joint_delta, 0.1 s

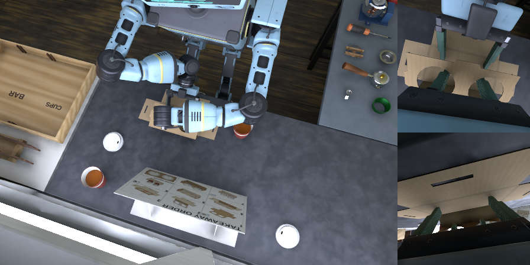R joints 128 4 -115 131 -136 99 -47, 400 -7 17, 70 0 -72, 0 100 0, 110. L joints 118 10 -87 83 109 -98 75, 438 -8 56, -42 0 -91, 1 100 0, 60. Torso joints 315. Base. Camera 877 267 1198, -32 -14 -94, -30 95 -4

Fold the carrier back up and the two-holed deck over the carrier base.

R494503493492498488497500 L498502495508500508504499 B500500500
